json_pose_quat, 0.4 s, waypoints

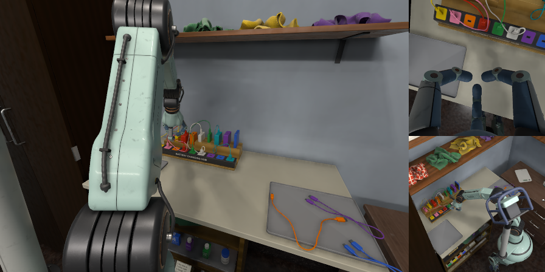R 540 252 200, 27 17 -95, -22 -95 -23, 20, tips 0 -18 132, 15 9 133, -16 9 133. Base. Camera -150 -185 551, 85 35 -40, 38 -93 0
{"arm": {"position": [0.540, 0.252, 0.200], "rotation": [0.104, -0.979, 0.125, -0.125], "gripper": 0.020, "thumb": [0.000, -0.018, 0.132], "index": [0.015, 0.009, 0.133], "middle": [-0.016, 0.009, 0.133]}, "base": [0.000, 0.000, 0.000]}

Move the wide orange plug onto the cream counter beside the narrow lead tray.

{"arm": {"position": [0.527, 0.098, 0.180], "rotation": [0.033, -0.996, -0.006, -0.078], "gripper": 0.023, "thumb": [0.000, -0.020, 0.132], "index": [0.017, 0.010, 0.133], "middle": [-0.018, 0.010, 0.133]}}
